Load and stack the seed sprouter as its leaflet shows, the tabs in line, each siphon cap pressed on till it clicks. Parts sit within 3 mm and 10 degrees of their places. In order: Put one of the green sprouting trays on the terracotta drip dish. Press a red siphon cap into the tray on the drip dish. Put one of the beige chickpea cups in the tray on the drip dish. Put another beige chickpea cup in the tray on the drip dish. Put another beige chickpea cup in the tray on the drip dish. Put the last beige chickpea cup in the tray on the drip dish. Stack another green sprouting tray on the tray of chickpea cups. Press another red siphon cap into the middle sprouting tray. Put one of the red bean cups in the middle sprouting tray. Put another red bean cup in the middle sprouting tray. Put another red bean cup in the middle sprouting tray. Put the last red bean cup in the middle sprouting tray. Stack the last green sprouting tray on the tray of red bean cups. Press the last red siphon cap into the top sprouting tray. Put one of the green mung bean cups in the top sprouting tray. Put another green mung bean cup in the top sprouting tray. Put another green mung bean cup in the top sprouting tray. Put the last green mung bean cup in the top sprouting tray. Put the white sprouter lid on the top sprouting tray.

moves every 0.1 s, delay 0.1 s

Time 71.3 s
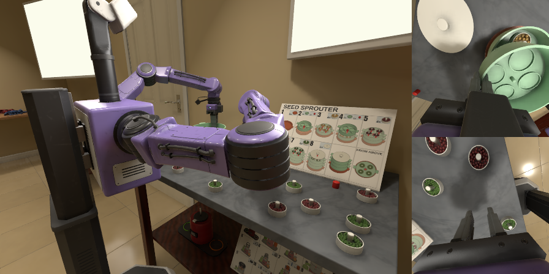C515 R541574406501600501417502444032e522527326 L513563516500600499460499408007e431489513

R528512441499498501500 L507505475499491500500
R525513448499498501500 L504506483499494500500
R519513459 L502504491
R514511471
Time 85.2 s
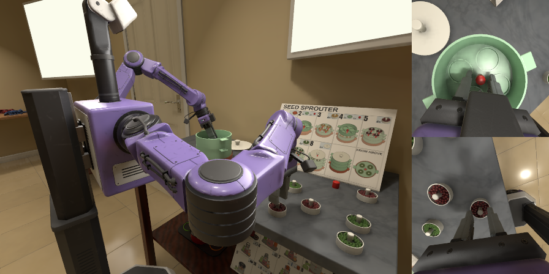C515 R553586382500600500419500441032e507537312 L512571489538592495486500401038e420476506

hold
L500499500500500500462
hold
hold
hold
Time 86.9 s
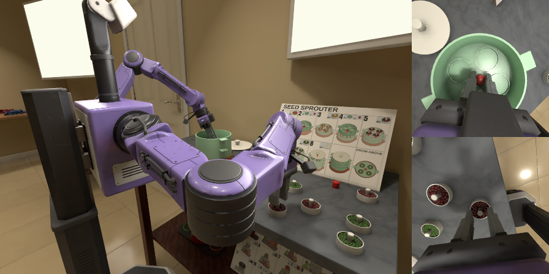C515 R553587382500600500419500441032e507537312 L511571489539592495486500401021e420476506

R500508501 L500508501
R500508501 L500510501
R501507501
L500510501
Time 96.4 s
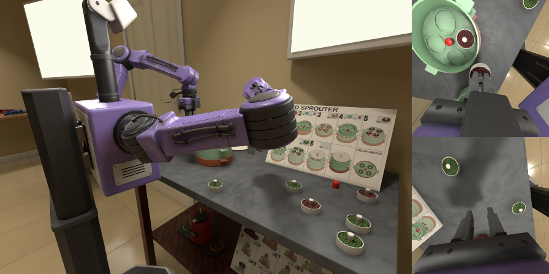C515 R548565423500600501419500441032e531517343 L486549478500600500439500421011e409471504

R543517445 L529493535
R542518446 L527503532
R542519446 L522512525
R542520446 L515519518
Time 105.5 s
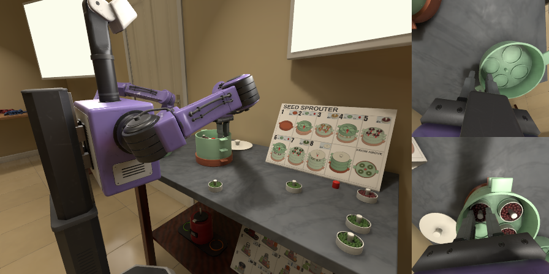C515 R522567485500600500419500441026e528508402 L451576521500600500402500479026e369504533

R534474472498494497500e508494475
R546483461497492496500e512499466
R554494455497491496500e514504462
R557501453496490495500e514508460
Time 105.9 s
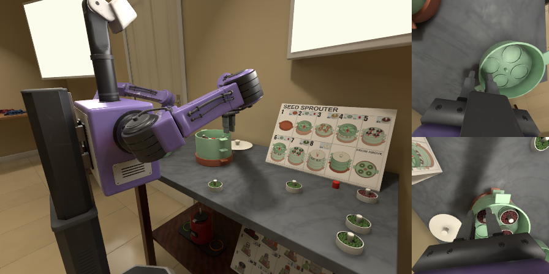C515 R531558478503600499422501437026e530505395 L451576521500600500402500479026e369504533

R557505452496489495506e513511461
R557507452496489495500e511513462
R557509452496490495500e509514462
R558509452496490495500e507514464
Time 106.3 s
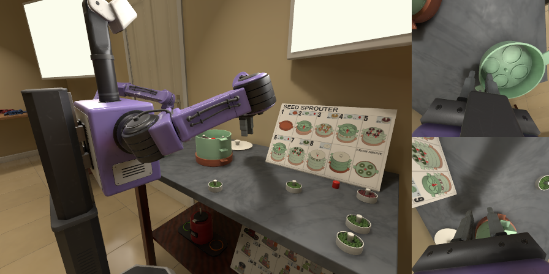C515 R549559462508600496431503428032e534509381 L451576521500600500402500479026e369504533

R557510452496490495500e506516466
R557511452496490495500e505518469
R557512453496490495500
R557512453497490494500
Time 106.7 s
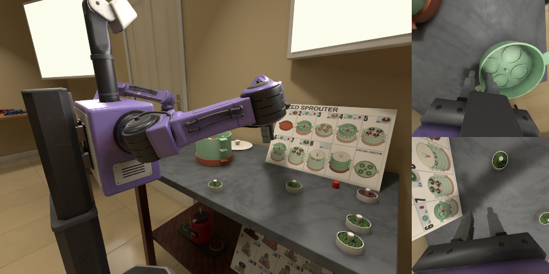C515 R568562447514599493440503420032e536514370 L451576521500600500402500479026e369504533

R557512453497490494500
R556512453497490494500e500516476
R556512453496490495500e500516481
R557513453496490495500e499515483
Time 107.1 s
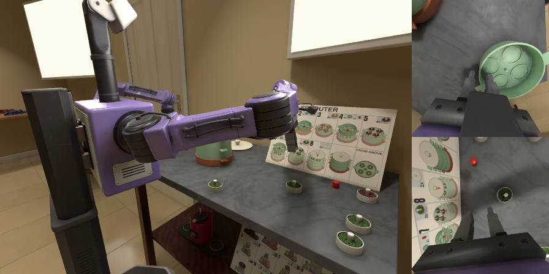C515 R586566431521597492449504414032e537519361 L451576521500600500402500479026e369504533

R557513454497489495500e500514487
R557514453497489494500e499514487
R556514453497490494500
R556514454497490494500
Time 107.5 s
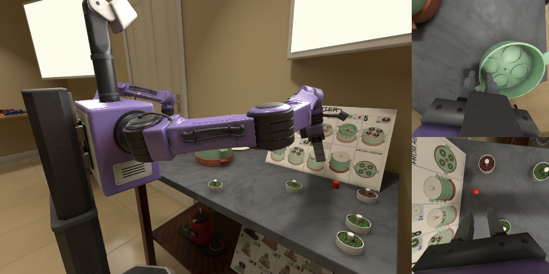C515 R605571416527596491460502408032e537524356 L451576521500600500402500479026e369504533

R554514456497490494500
R549515460497491495500
R540514467498493495500
R530513477498495496500
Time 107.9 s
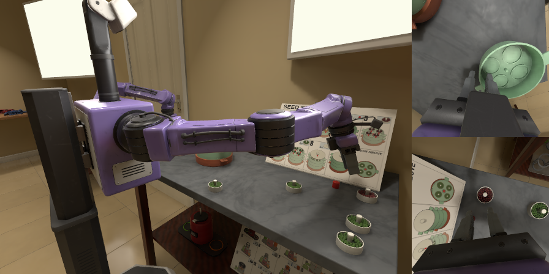C515 R622575401533594491471501404032e537527356 L451576521500600500402500479026e369504533

R519509486499496497500
R510505494
hold
hold
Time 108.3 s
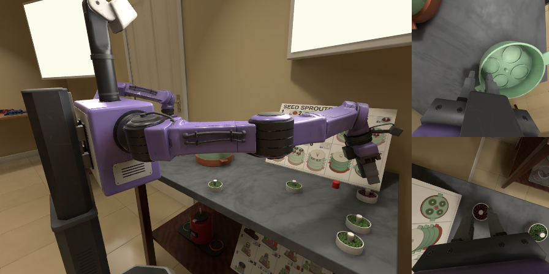C515 R630579394536593491476500403032e537528358 L451576521500600500402500479026e369504533

R500500501
hold
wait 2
R500506500
R500513500e501508500
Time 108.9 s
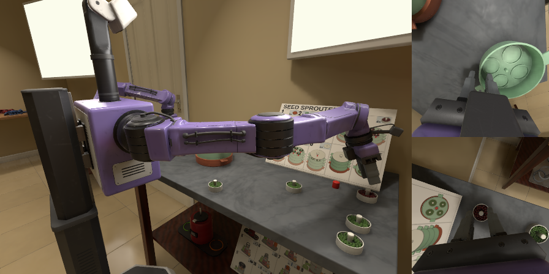C515 R631579394536593491476500403032e537528358 L451576521500600500402500479026e369504533

R501520500
R501524500
R501522500
R500518500
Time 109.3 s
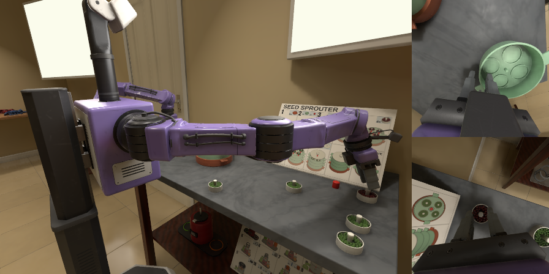C515 R631585394536593491476500403032e537531359 L451576521500600500402500479026e369504533

R499510501
hold
hold
R500500500
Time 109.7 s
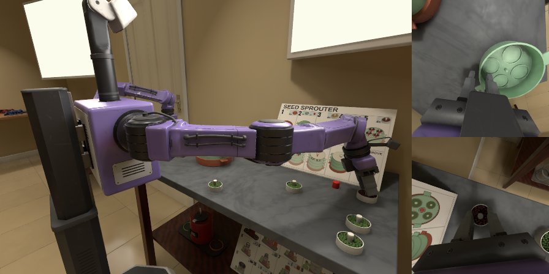C515 R631589394536593491476500403032e538532359 L451576521500600500402500479026e369504533

hold
hold
R500500500500500500468
hold
hold
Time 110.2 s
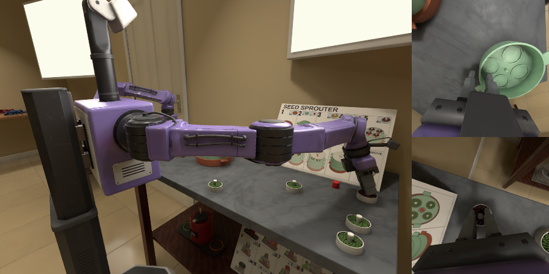C515 R631589394536593491476500403012e538532359 L451576521500600500402500479026e369504533

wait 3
R499495501
R497486503
R490475509
R478467519
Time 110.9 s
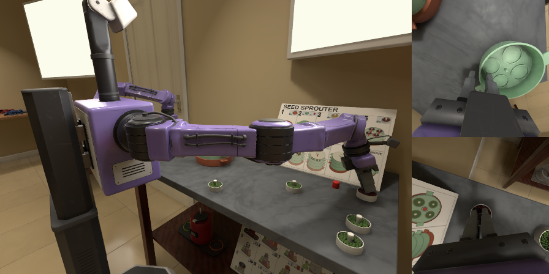C515 R630587395536593491476500403011e537532358 L451576521500600500402500479026e369504533

R466464530e496488486
R457466538
R453469542
R451472544
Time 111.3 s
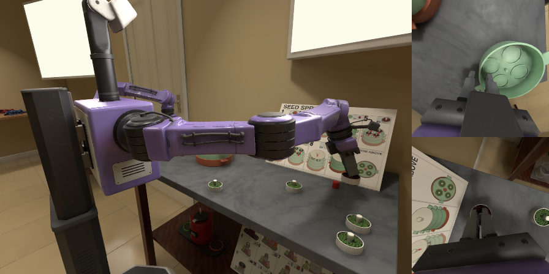C515 R620576405537592491476500403011e536528354 L451576521500600500402500479026e369504533

R449475545
R448477546e501490509
R448479547
R448480547
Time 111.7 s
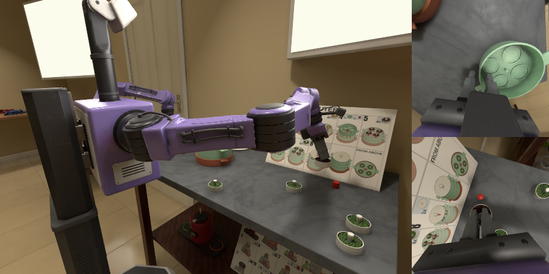C515 R603568419537593491476500403011e536523354 L451576521500600500402500479026e369504533

R448480547
R447481547
R447482548e500484527
R447482548e500485533
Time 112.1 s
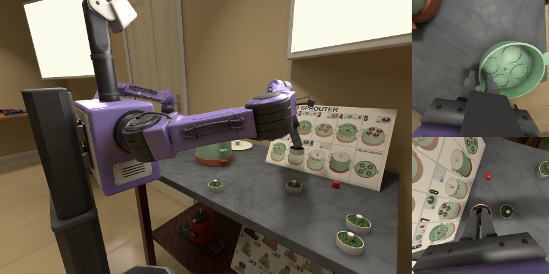C515 R587561435537593491476500403011e537519360 L451576521500600500402500479026e369504533

R447483548
R447483547
R447484547
R447484547e490479541
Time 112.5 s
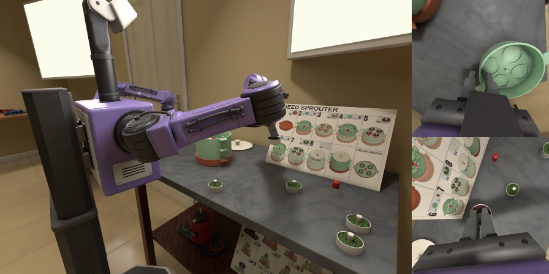C515 R569556451537593491476500403011e536513372 L451576521500600500402500479026e369504533

R447485547e488481543
R447486547e485483545
R447487548e481482546
R447488548e478484547
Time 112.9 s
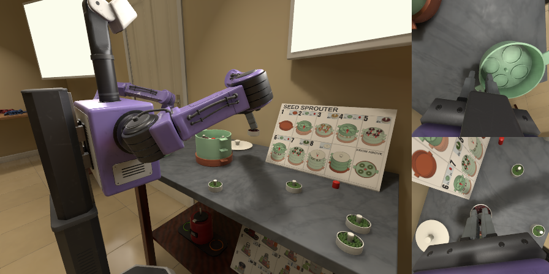C515 R552551466536593490476499403011e533506386 L451576521500600500402500479026e369504533

R447489548e475487547
R446491547e471489548
R446493547e468492548
R446496548e464495548
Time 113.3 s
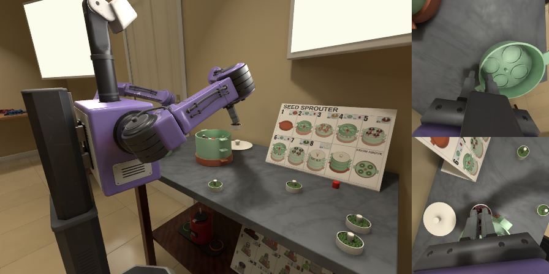C515 R535547482536593490476499403011e525501402 L451576521500600500402500479026e369504533

R449502546e464501546
R455509541e467506541
R465515531
R477519520
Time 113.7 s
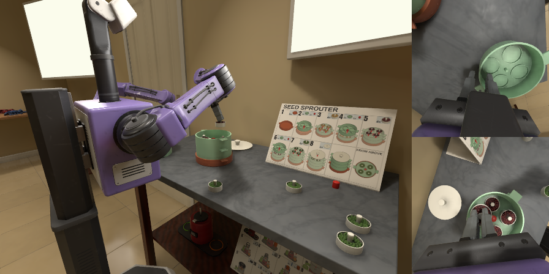C515 R519548497536593490476499403011e513500418 L451576521500600500402500479026e369504533

R489516511
R496511504
R499505501501500500500
hold
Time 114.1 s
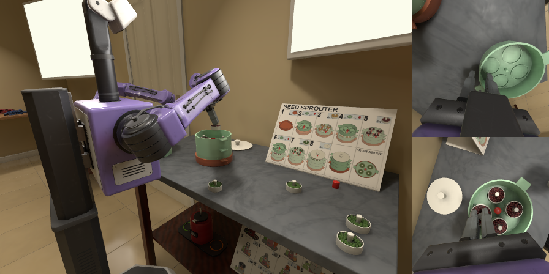C515 R515553501536593491476500403011e509503423 L451576521500600500402500479026e369504533

hold
hold
R500506500 L500509500
R500514500 L500519500
R501523500 L500530499
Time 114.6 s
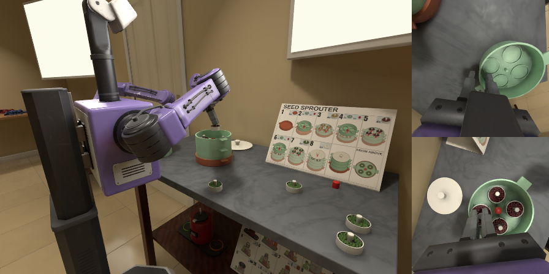C515 R515553501536593491476500403011e509503423 L451576521500600500402500479026e369504533

R501527500e507515501 L500535500
R501526500e507515500 L500533500
R500522499 L500525500
R500516499 L500515499
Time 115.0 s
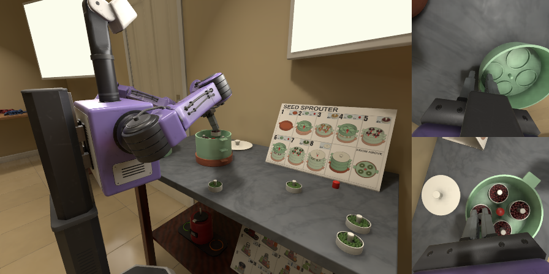C515 R515561501537593491476500403011e511507424 L451587521499600500402499479026e372507535

R500511499
R500507500
R500505500
R500503500
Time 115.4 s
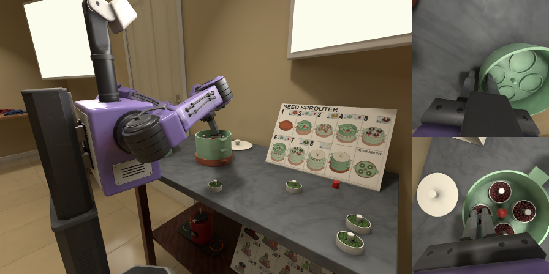C515 R515566501537593491476500403011e512509424 L451590521500600500402500479026e373507536

hold
hold
R500500500500500500515 L500500500500500500474
hold
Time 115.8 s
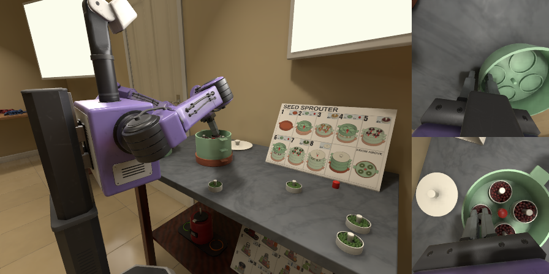C515 R515567501537593491476500403011e512510424 L451590521500600500402500479026e373507536

hold
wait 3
R500498500 L500498500
R500490500 L500492500
R502480498 L501483500
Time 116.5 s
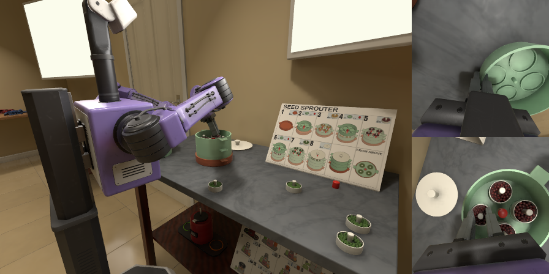C515 R515567501536593491476500403026e512510424 L451590521500600500402500479007e373508536

R511471490 L503469499500498500500
R523467480500500501500 L507456499500497500500e498485493
R537474468e526488466 L514447498500494501500e507476491
R547485460501500502500e534495458 L522444497500492501500
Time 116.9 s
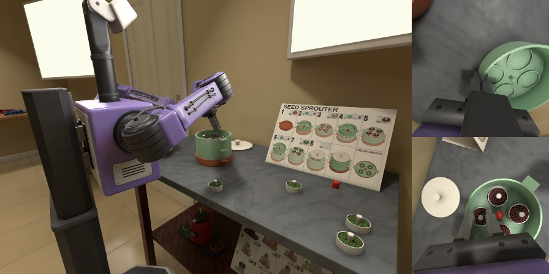C515 R518559499536593491476500403026e513505421 L451582521500600500403500477007e371505534

R553497455e537502453 L532447495500488501500
R555504454500500502516e535507451 L539451494499485501500
R555508454500500502500e531510452 L545458493499482501500
R554510454500500502500e528514452 L548464492499480501500
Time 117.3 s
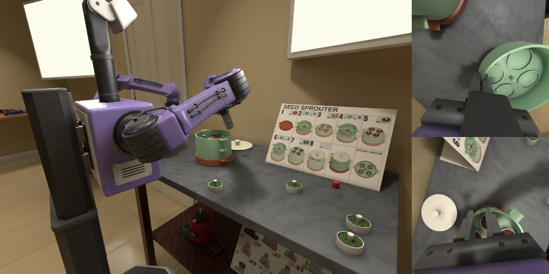C515 R534556485535593492476501403031e524505406 L460565520499600500406499466007e379494530

R554512454500500502500e524515453 L550471491500479500500
R555513454e520516454 L550476490500479500500
R555514454500500502500e517518456 L550481490500479500500
R554515454500501502500e514520458 L549485490499479500500
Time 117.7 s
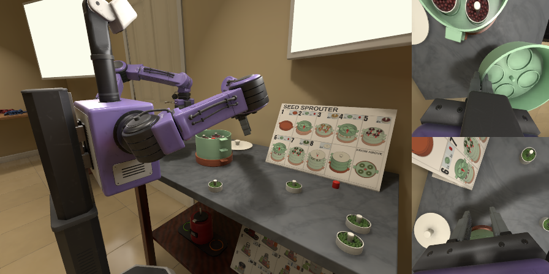C515 R551559470532594493476501403042e533509390 L476554517499600499417498444007e394484524

R553516454 L548488490499479500500
R553516454500500501500 L547490489499478501500
R554516454500500501500 L546491488499478501500
R554516454500500502500e504518469 L545492488500478501500
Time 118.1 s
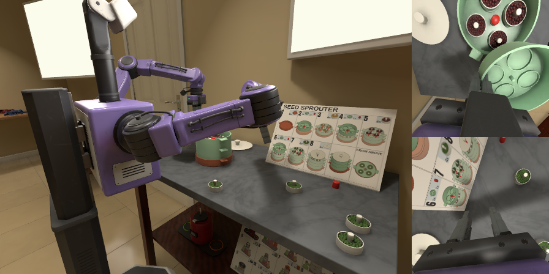C515 R569565455530595493476500403042e537515376 L492550514498600498433497426007e410480517

R554516454e503517474 L544495487500479500500
R553516455e502517477 L542498487500480500500
R553517455500500501500e501514481 L538503488499481500500
R553518455501500501500e501516484 L532507490499484500500
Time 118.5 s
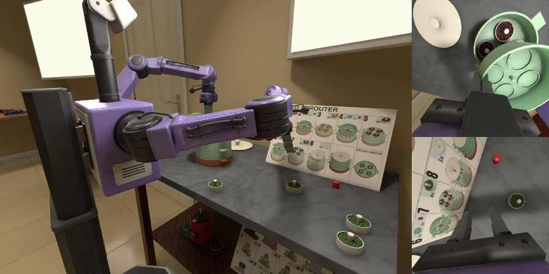C515 R587570440528596493476500403042e538521367 L507548509498600497453497412007e425481509

R553518455501500501500 L522511493499488500500
R552519455500500501500 L513513496500493500500
R548518459500500501500 L506510499
R542517464500500501500
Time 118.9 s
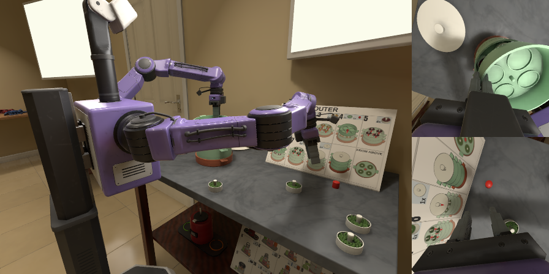C515 R604576425526596494476500403042e538526363 L516551506498600497467496406007e433484504

R532515473
R522513482
R512508490
R505504496 L499499500
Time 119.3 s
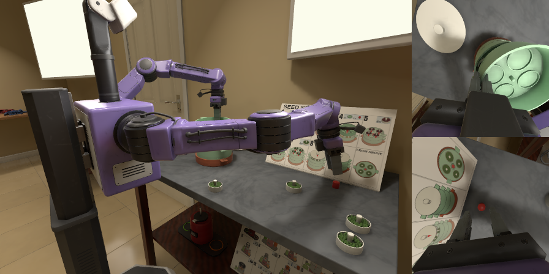C515 R616582415525597494476500403042e538528364 L516552506499600497468497405007e434485504

L499499500499500500500
hold
hold
hold
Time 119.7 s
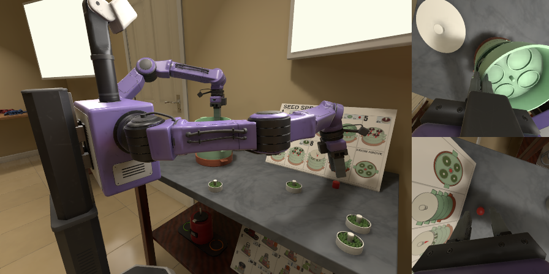C515 R618583414525597494476500403042e538528364 L516552506499600497468496405007e434485504

hold
hold
R499499500
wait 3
R500506501 L500500503498501500500
R501514501 L501502507497502500500
R501523501e501512502 L501504509
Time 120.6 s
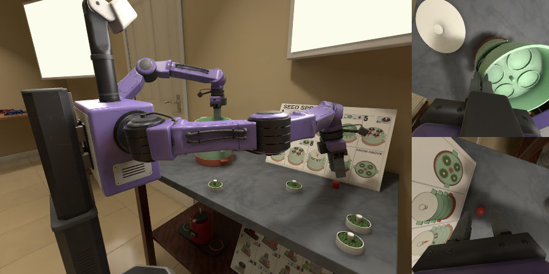C515 R617583414525597494476500403042e538528364 L516552507499600496467496406007e434485504

R501527500 L501507508497502501500
R501525500 L500508504
R500519499 L500508501
R500511500 L500508500
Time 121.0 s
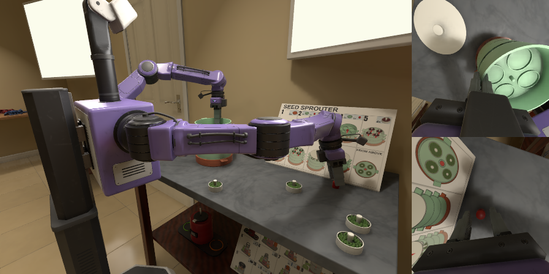C515 R618591414525597494476500403042e538532365 L517555509498600493465493406007e435487506

L499507500
L499506500
L499504500
L500502500
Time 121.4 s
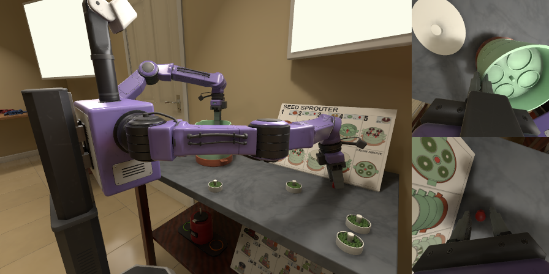C515 R618594414525597494476500403042e538533365 L517557509498600493465493406007e435488507

hold
hold
L500500500500500499500
hold
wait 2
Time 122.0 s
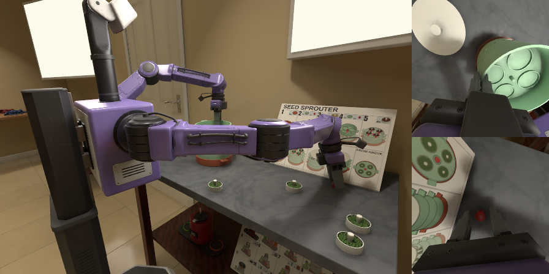C515 R618594414525597494476500403042e538533365 L517558509498600493465493406007e436488507

R500499500500500500460 L500500500500500499515
R500499500500500500460
R499499500500500500466
hold
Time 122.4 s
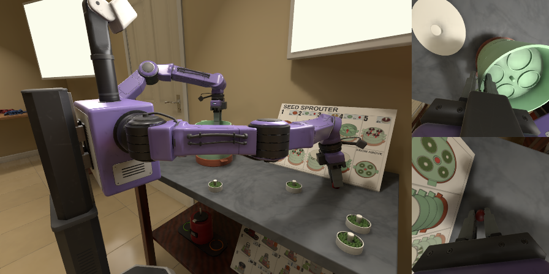C515 R618593414525597494476500403021e538533365 L517558509498600493465493406022e435488507

R500500500
hold
R500495501 L499496500
R498486501 L499488500
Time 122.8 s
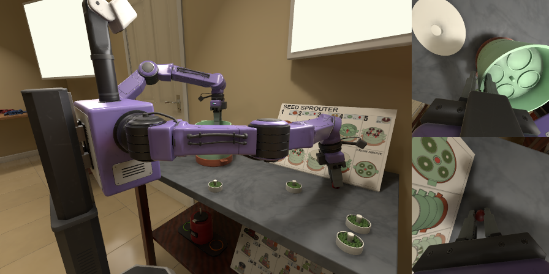C515 R618593414525597494476500403021e538533365 L517558509499600493465493406022e435488507

R493472505 L496476502
R484459510 L490464505
R473452518 L478463513501500500500
R463451525e498483492 L463470522502500500500e464481512
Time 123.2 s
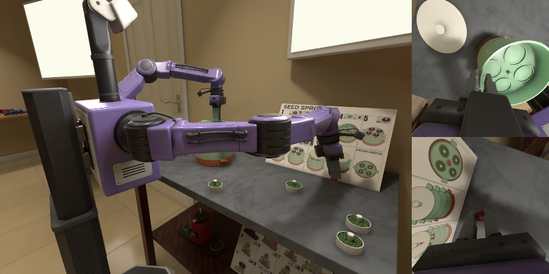C515 R615584416526596494476500403021e538530364 L515550510499600493465493406022e434486506

R456455530 L451483530503500500500e453482518
R451460533 L445494534503500500500e447485521
R449464535 L444503534503500500510e446490521
R447467537 L445511533503500500500
